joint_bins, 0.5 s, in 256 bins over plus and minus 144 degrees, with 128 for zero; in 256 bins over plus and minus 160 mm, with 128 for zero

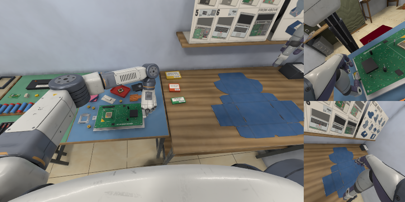R joints 136 82 -100 120 -106 115 -103, 410 -450 366, 0 0 -100, 62 -79 0, 96, tips 15 -12 123, 21 106 124, 4 106 125, -13 107 122, -28 104 102. L joints 75 7 -92 71 108 -104 -111, 443 10 35, 0 14 -99, 100 -1 0, 29, tips 17 -17 107, 17 -77 107, 6 -44 74, -10 -40 66, -21 -39 59. Torso joints 683. Base. Head -5 54. Camera 123 -7 565, 59 -5 -81, -9 -100 0

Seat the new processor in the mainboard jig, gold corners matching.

128 128 128 128 128 128 128 255 128 128 128 128 128 128 128 128 128 128 128 128 128 128 128 126 127 127 126 126 129 126 75 128 128 128 128 128 128 128 128 128 128 128 128 128 128 128 128 128 128 128 128 128
